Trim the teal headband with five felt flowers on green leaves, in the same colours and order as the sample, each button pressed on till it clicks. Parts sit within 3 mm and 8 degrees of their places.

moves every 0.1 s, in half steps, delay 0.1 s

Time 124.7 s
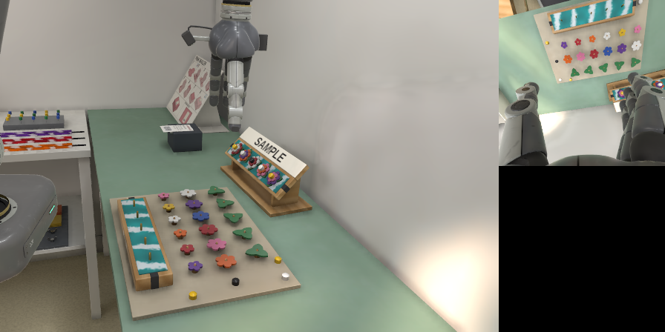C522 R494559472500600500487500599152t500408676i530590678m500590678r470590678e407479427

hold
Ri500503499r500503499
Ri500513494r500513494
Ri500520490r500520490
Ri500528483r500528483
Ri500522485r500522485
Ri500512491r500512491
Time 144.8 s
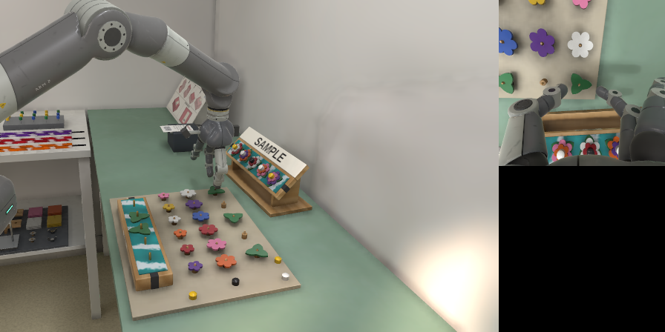C522 R483629544498600502464497593052t500462676i530623659m500537678r470624657e429523468

hold
R502502499
hold
R499500498
hold
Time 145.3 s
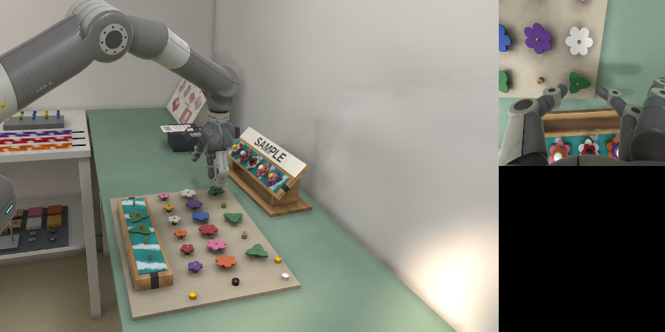C522 R484630544499600503464496593052t500462676i530623659m500537678r470624657e430524469

hold
hold
R500514500
R500530500
R500532500
R500526500t500504500i500502498m500495500
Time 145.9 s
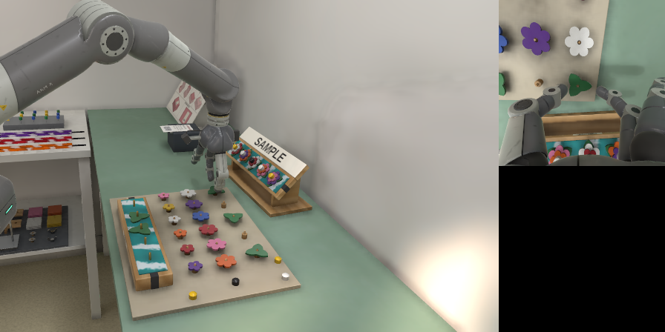C522 R484634544499600503464496593052t500462676i530623659m500537678r470624657e430525469

R499516498t500505500
R500510500m500495500
Rt500505500m500495500
Rt500501500m500498500
Rt500503499i500501499m500494498r500498502
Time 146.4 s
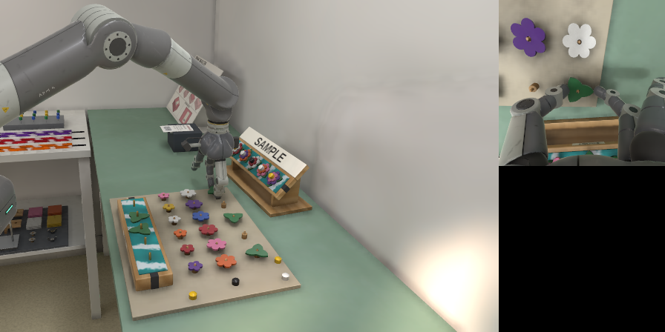C522 R484638544499600503464496593043t500466676i530622659m500532679r470624657e431527470

Rt500506498i500498502m500489497r500494505
R499496498t500508498i500493505m500488496r500493506
R500478497i500491507m500489497r500492506
R497458495i500492506m500488497r500492506
R475456478500508500500t500508498i500496503r500492506
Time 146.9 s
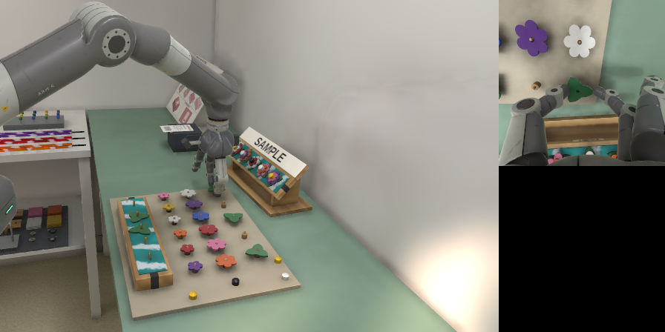C522 R484635544499600504464496593041t500466676i530611668m500530678r470616663e431526469

R450464460498516501500r500492505
R433470442500522500500r500492505
R421476433500524500500r500492505
R416480429498524501500i500499500r500492505
R414482431498524501500r500492504
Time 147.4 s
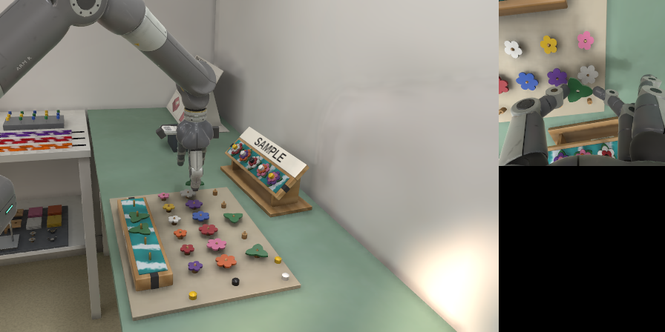C522 R467626530500600504481496598041t500466675i530609670m500530678r470605671e421507459

R414484431498526501500r500493504e434436461
R415486428500526503500i500495503r500494503e434442461
R416488429500524503500i500493504
R418492433498524501500
R431496443498520501500
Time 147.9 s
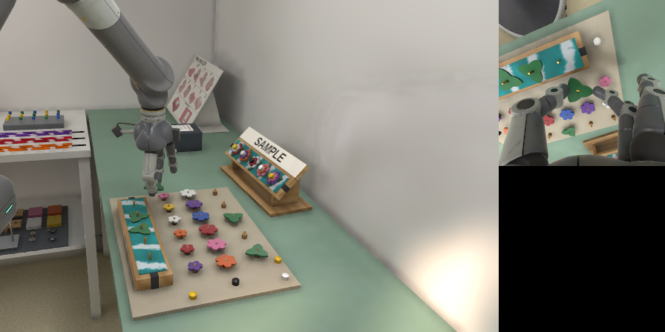C522 R444622510501600505505495600041t500466675i530602673m500530678r470596676e403490447

R450502457497514502500i500497501r500499500
R475510478497508502500
R493514493i500497501
R500510500i500496501
hold
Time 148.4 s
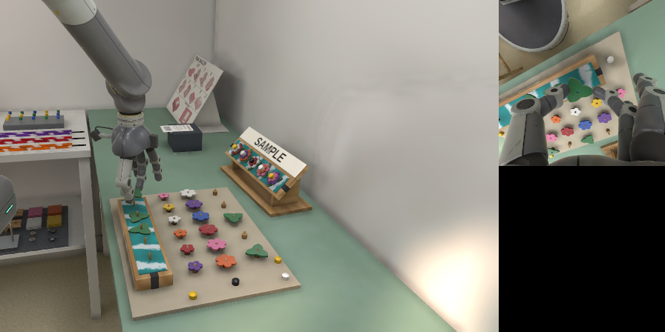C522 R435624503501600503514497599041t500466675i530597675m500530678r470594676e395485442

hold
hold
hold
R498512501501496502500
R498522504501494502500
R500522503500496500500
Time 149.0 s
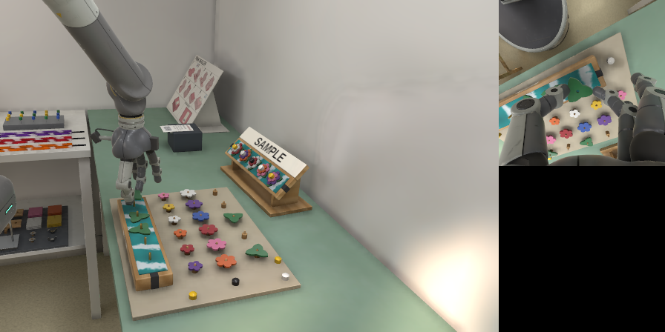C522 R435626503500600503512497599041t500466675i530594676m500530678r470594676e396486443

R498516501t500506499m500492498
R499510498t500502500m500497500
R500506500t500499500m500501500
R500502500t500498500m500502500
Rt500497500m500503500
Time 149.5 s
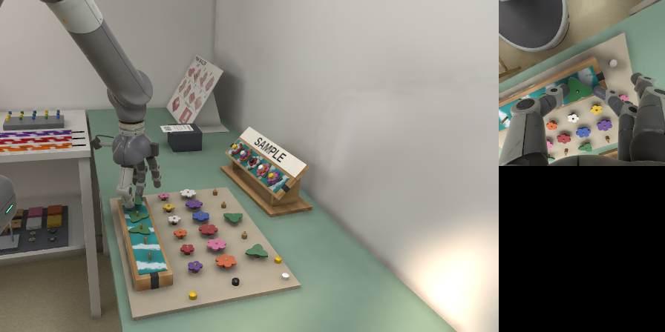C522 R435630503500600503511497599043t500465676i530594676m500532678r470594676e399487445

Rt500497500m500503500
Ri500504498m500503500r500504498
Ri500517491r500515492
R500498500i500520489m500502500r500520489
R504488499500498500500i500516490r500520488
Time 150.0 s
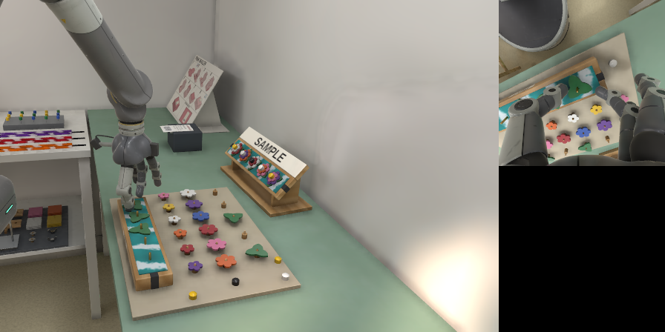C522 R435629503500600503511497599050t500462676i530604671m500535678r470603672e399487445

R514480500i500515490r500516489
R540482498500496500500r500510492
R568490499500492500500i500508494r500506495
R591496497500490500500r500503497
R604498495500490500500i500502498r500502498
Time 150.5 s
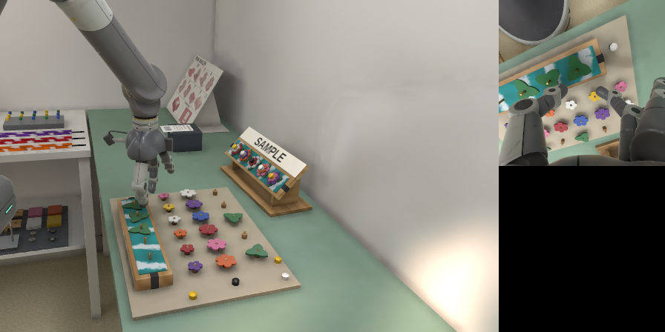C522 R446626503500600503506497600051t500462676i530623658m500536678r470623658e401488444

R610498496500490500500
R610502496500490500500r500504497
R610504496502488499500
R610504496500488497500r500502498
R610506496500490497500r500501499
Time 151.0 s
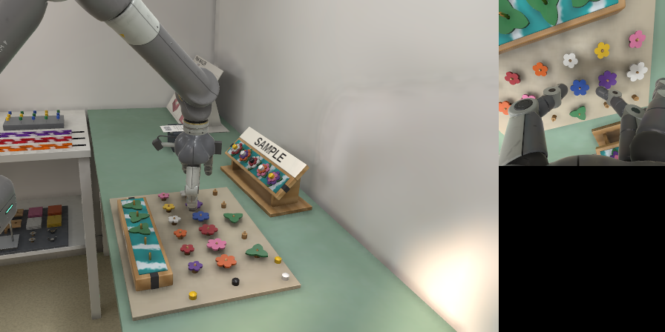C522 R476626502499600503496496600051t500462676i530625657m500536678r470625657e417497445

R607510496502490499500
R588512497500490500500
R564514497499494498500
R532514500500496497500
R510512500
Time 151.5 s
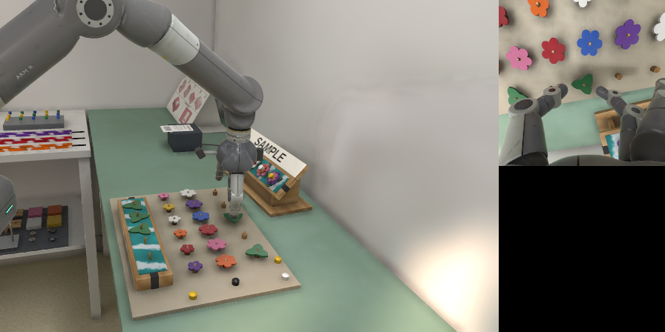C522 R499629502499600503488497599051t500462676i530625657m500536678r470625657e432510447

R500508500
hold
hold
hold
hold
R500516500
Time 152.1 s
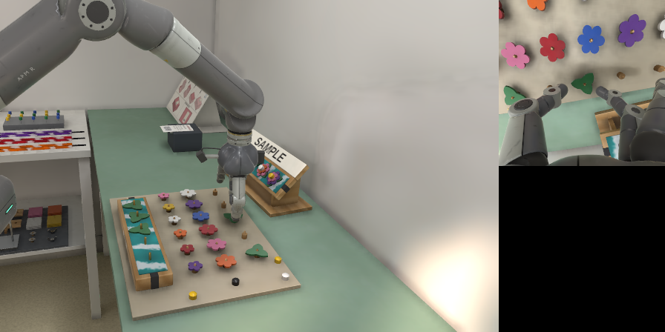C522 R500631502499600503487497599051t500462676i530625657m500536678r470625657e433511447

R500530500
R500532500
R498526501t500504500m500496500
R500518500t500505500m500495500
R500510500m500495500
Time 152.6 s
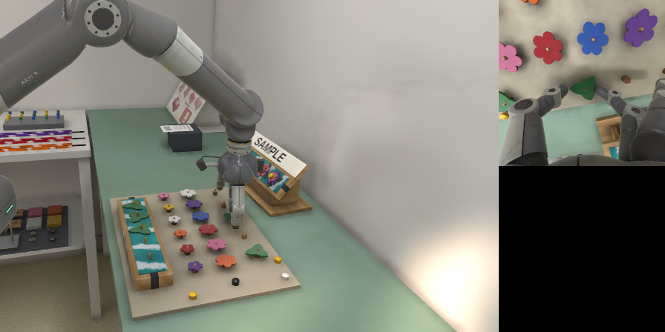C522 R500637502499600503487497599050t500462676i530625657m500536678r470625657e435514448

Rt500505500m500495500
Rt500501500m500498500
Rt500504499i500497503m500494498r500497503
Rt500507498i500493506m500489497r500493506
R500498500m500488497
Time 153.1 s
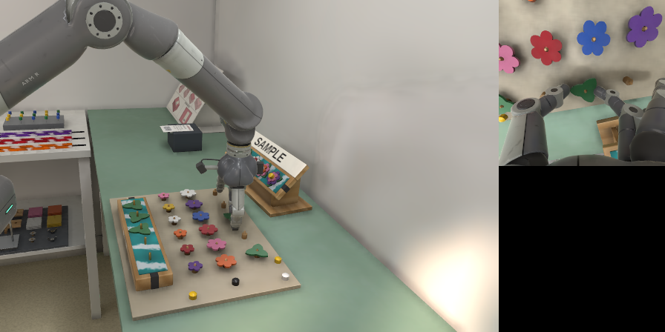C522 R500638502500600503487497599042t500466676i530624658m500532678r470624658e435515448

R500482500t500508498i500492506r500492506
R498462497500502500500i500492506r500492506
R480456482500504500500i500492506r500492506
R462462463500506500500i500492505r500492505
R446472448500510500500i500492505r500492505
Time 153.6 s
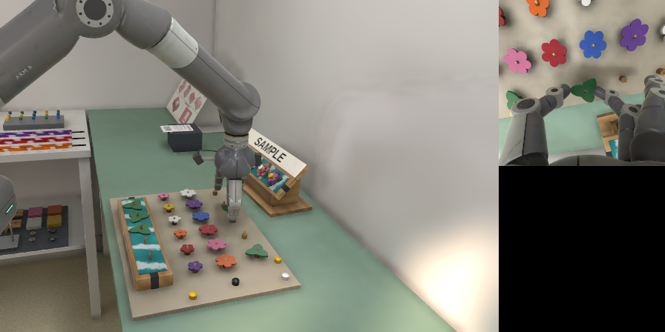C522 R497631499500600503489497599041t500467676i530612667m500531678r470612667e432510446

R433478437500512500500i500492505r500492505
R428482433500512500500i500492505r500492505
R428484433500512503500i500492504r500492504
R428486433500512503500
R430486435498512501500
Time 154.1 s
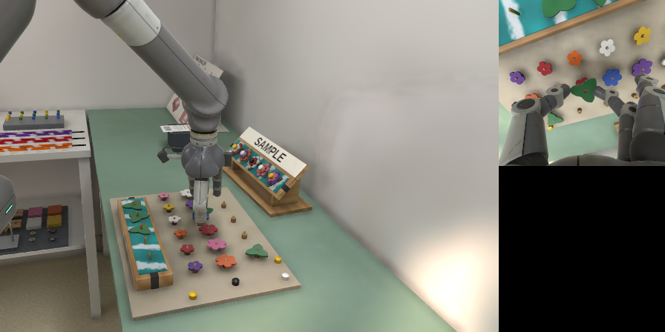C522 R478625482501600504500496600041t500467676i530599675m500531678r470599675e418494436

R430488435498512501500i500496501r500496501
R428490433500510503500
R428492433500510503500
R432492435498512501500
R443498447498510501500
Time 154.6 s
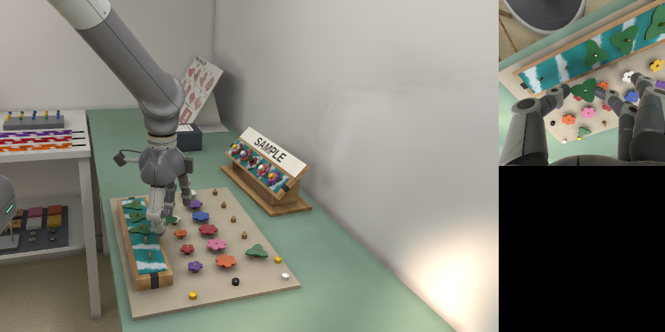C522 R459623463501600504511496599041t500467676i530594676m500531678r470594676e400483426

R458506461500506503500
R478510479500504503500
R494512495
hold
hold
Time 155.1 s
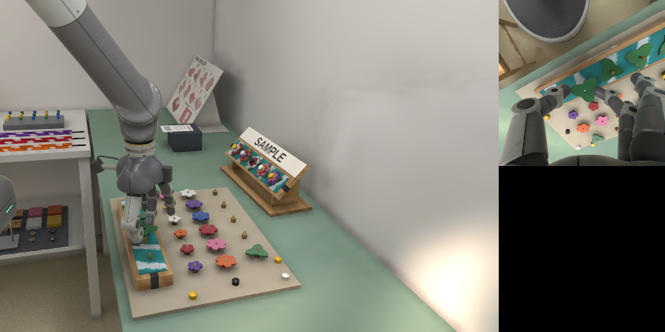C522 R451624456500600504515496599041t500467676i530594676m500531678r470594676e393481423

R500500500
hold
hold
hold
hold
R502512499500498500500
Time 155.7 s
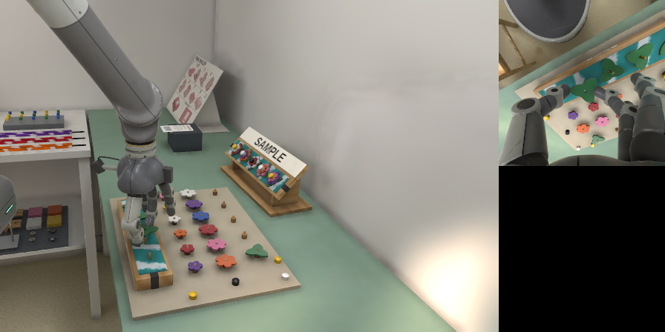C522 R451624456500600504515496599041t500467676i530594676m500531678r470594676e394481423

R500522497
R500522497500498500500
R500516500t500506499m500491498
R500510500t500502500m500497500
R500504500t500499500m500501500
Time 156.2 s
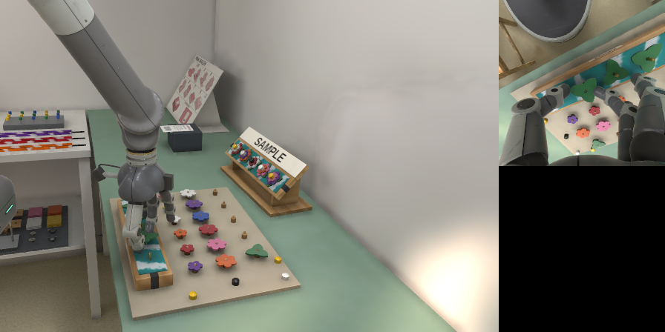C522 R451629456500600504514496599041t500466676i530594676m500531678r470594676e398482424

Rt500498500m500502500
Rt500496500m500503500
Rm500503500
Ri500506498r500506498
Ri500518491m500502500r500518491
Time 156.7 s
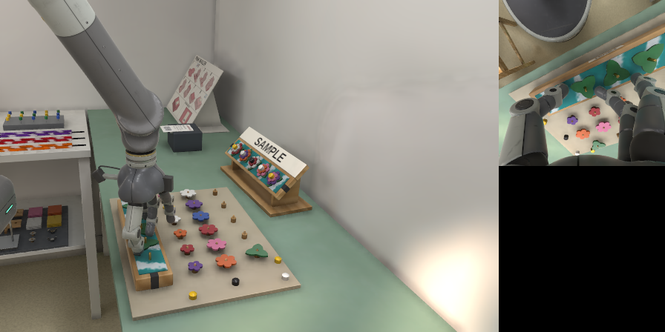C522 R451629456500600504514496599048t500463676i530594676m500534678r470594676e398482424

R506490501t500499500i500520489r500520489
R514480502i500518489r500518489
R538478505i500514490r500514490
R566484510i500510492r500510492
R591492514
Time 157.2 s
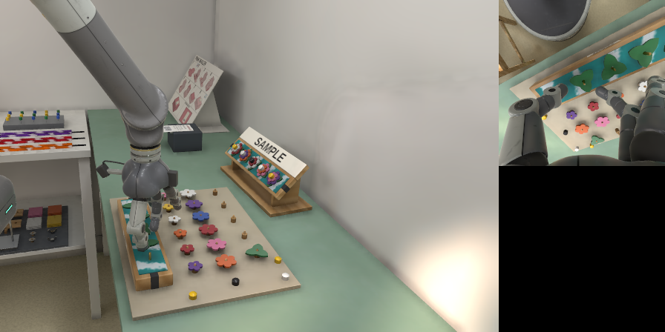C522 R455626457501600504514496599051t500462676i530618663m500536678r470618662e398482424

R604494515500498500500i500503497r500503497
R608496517e564534518
R608498517i500502498e564538518
R609500519r500504497
R609502516i500504496
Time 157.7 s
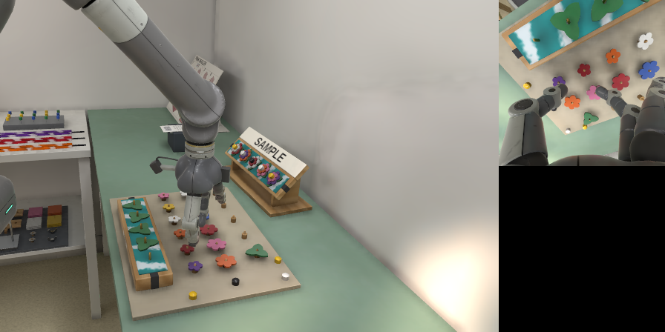C522 R483624461500600504513496599051t500462676i530622660m500536678r470621660e415491428

R608508514500498497500r500503497
R605512517r500501499
R584518515i500503497
R557522509i500503497
R528520505
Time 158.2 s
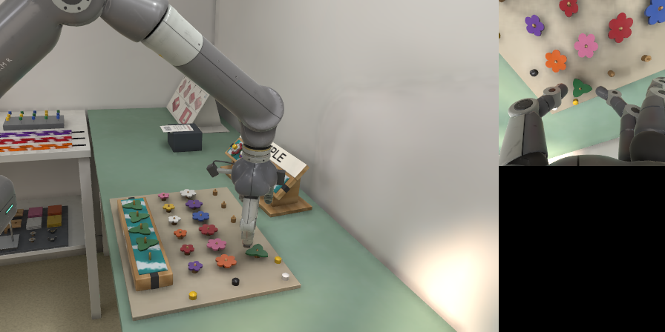C522 R511627466500600503512497599051t500462676i530622660m500536678r470625656e433506431

R508516501
hold
Ri500503497
R500500500
hold
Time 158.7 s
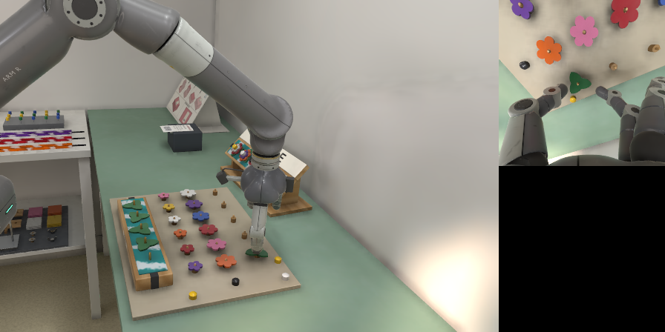C522 R515630466501600504512496599051t500462676i530621661m500536678r470625657e436509432

Ri500503497
hold
Ri500503497
Ri500503497
R500502500i500503497
R499514498i500503497
R497528500
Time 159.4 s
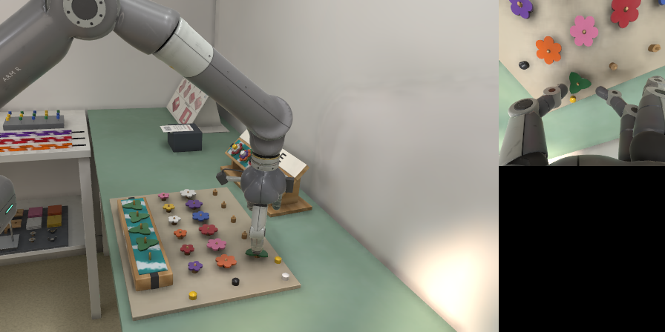C522 R515631467501600504512496599051t500462676i530617664m500536678r470625657e436510432

R497532500
R500526500t500504500i500509492m500496500
R502516499t500505500i500509492m500495500
R500508500t500505500m500495500
R500504500t500505500m500495500
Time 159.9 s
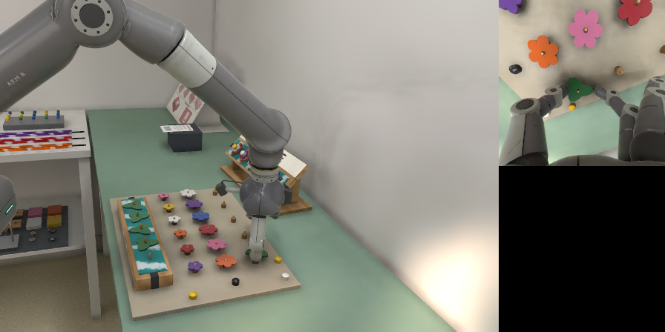C522 R515638466501600504512496599044t500465676i530619662m500533678r470625657e439512433

Rt500501500m500497500r500499501
Rt500504499i500502498m500493498r500496504
Rt500507498i500498502m500489497r500493506
R500498500i500494505m500488497r500493506
R500480500t500508498i500493505m500488497r500492506
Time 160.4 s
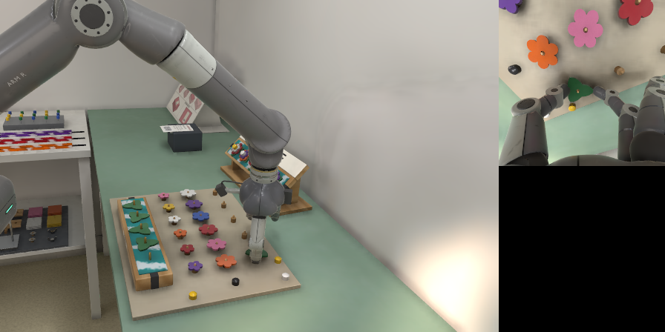C522 R515638467501600504512496599041t500466676i530618663m500531678r470620661e439513433

R494460499i500493505r500492506
R470456489i500495504r500492506
R443462479i500494504r500492505
R420470470i500495503r500492505
R407476465498502501500i500498501r500493504
